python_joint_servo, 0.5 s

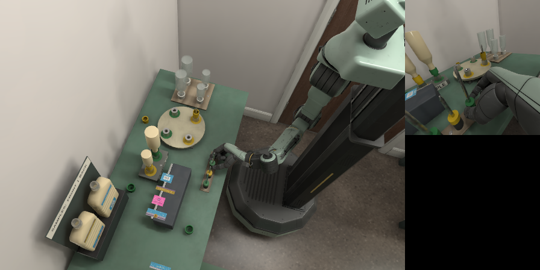R joints -64 -21 125 -56 -85 134, 405 208 47, 64 42 -65, 55 -84 0, 11, tips 19 33 149, 21 74 150, 8 53 89, -13 48 79. Torso joints 574. Base. Camera 375 775 1361, 7 -46 -88, -97 -25 5
arm.servo_j([-1.121, -0.362, 2.177, -0.985, -1.491, 2.332])
arm.gripper.move(0.011)
arm.move_thumb(0.019, 0.033, 0.149)
arm.move_index(0.021, 0.074, 0.150)
arm.move_middle(0.008, 0.053, 0.089)
arm.move_ring(-0.013, 0.048, 0.079)
torso.move(0.574)
base.move(0.000, 0.000, 0.000)

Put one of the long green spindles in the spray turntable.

arm.servo_j([-1.121, -0.356, 2.213, -0.982, -1.513, 2.297])
arm.gripper.move(0.000)
arm.move_thumb(0.021, 0.050, 0.144)
arm.move_index(0.024, 0.059, 0.145)
arm.move_middle(0.008, 0.053, 0.080)
arm.move_ring(-0.013, 0.048, 0.073)
